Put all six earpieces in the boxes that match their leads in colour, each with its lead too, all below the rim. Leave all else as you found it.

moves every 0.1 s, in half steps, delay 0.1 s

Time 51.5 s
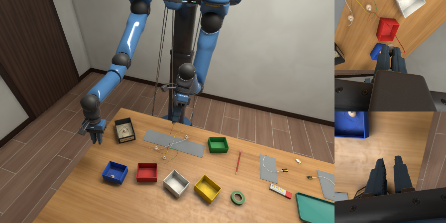C544 R417689393496599485400497505017e440625479 L507654400478585452510453412007e543663477

L432452446493514500500
L439466449496512500500
L449482454496508500500
L457494459497506499500
L465498463
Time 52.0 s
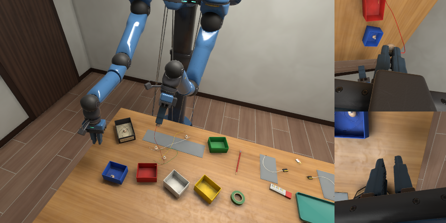C544 R417689393496599485400497505017e440625479 L491646387474583451501450414007e534654465

L472500471501502502500
L481500481
L488500489500502500500
hold
hold
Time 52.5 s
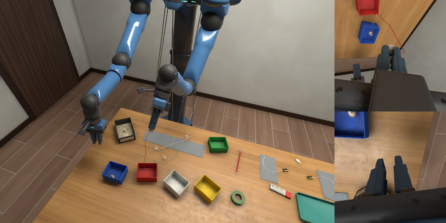C544 R417689393496599485400497505017e440625479 L486646381473584452499450413007e531650461

hold
hold
hold
hold
hold
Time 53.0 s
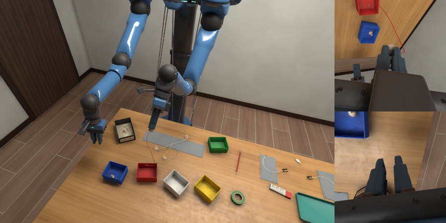C544 R417689393496599485400497505017e440625479 L486646382473584452499450413007e531651461

hold
hold
hold
hold
hold
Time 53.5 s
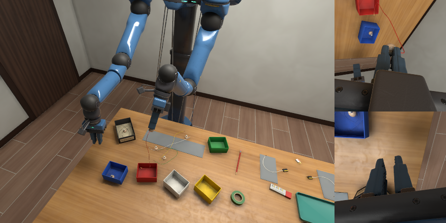C544 R417689393496599485400497505017e440625479 L486646382473584452499450413007e531651461

hold
hold
hold
hold
hold
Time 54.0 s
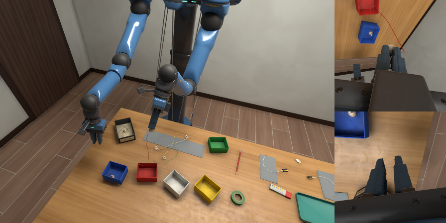C544 R417689393496599485400497505017e440625479 L486646382473584452499450413007e531651461

hold
hold
hold
hold
hold
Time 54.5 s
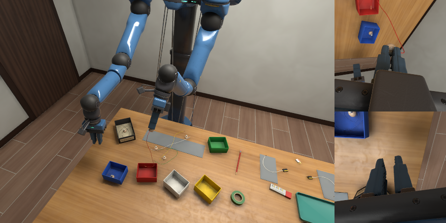C544 R417689393496599485400497505017e440625479 L486646382473584452499450413007e531651461

hold
hold
hold
hold
hold
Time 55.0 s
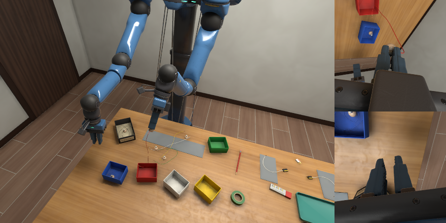C544 R417689393496599485400497505017e440625479 L486646382473584452499450413007e531651461

hold
hold
hold
hold
hold
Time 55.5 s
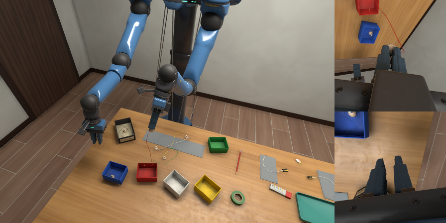C544 R417689393496599485400497505017e440625479 L486646382473584452499450413007e531651461

hold
hold
hold
hold
hold
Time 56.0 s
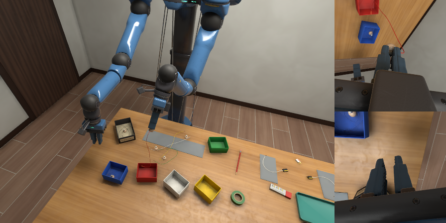C544 R417689393496599485400497505017e440625479 L486646382473584452499450413007e531651461

hold
L498500501500498500500
L498506504504496502500
L495512508507492503500
L494520513512484504500
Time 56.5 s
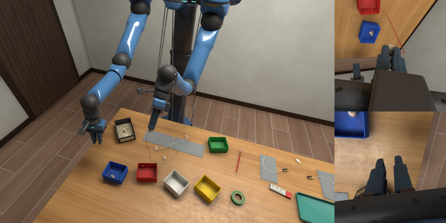C544 R417689393496599485400497505017e440625479 L486648382474585454503453412007e531651462

L490528518516480506500
L489536519519478507500
L487544518519480504500
L489550512515492497500
L491552508511508491500
